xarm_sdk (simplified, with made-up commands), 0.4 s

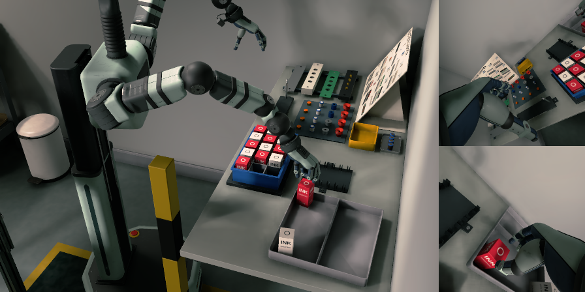R 666 -212 110, 0 0 -100, 90 -44 0, 26, tips 12 12 105, 13 66 105, 6 36 62, -9 34 55. L 469 228 344, 0 0 -100, -100 0 0, 81, tips 13 10 103, 18 -89 104, 3 -89 105, -11 -90 102. Base. Camera 543 -1395 1076, -10 81 -58, 99 10 -3
right.set_servo_cartesian([666.2, -211.7, 109.6, -179.9, -0.2, 63.6])
right.set_gripper_position(276)
right.move_thumb(12.2, 12.4, 104.6)
right.move_index(12.9, 66.0, 105.4)
right.move_middle(5.7, 36.4, 62.5)
right.move_ring(-8.5, 34.0, 55.3)
left.set_servo_cartesian([468.9, 227.5, 344.3, 179.9, 0.0, -90.0])
left.set_gripper_position(850)
left.move_thumb(12.6, 10.3, 103.3)
left.move_index(17.7, -89.0, 104.3)
left.move_middle(3.4, -89.5, 105.3)
left.move_ring(-10.6, -90.1, 102.1)
base.move(0.0, 0.0, 0.0)

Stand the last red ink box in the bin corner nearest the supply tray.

right.set_servo_cartesian([666.0, -210.5, 106.5, -179.8, -0.2, 63.6])
right.set_gripper_position(283)
right.move_thumb(12.3, 12.6, 104.5)
right.move_index(12.9, 66.1, 105.4)
right.move_middle(5.7, 36.5, 61.9)
right.move_ring(-8.5, 34.1, 54.9)
left.set_servo_cartesian([468.8, 227.4, 344.4, 179.9, 0.0, -90.0])
base.move(-0.1, 0.0, 0.0)
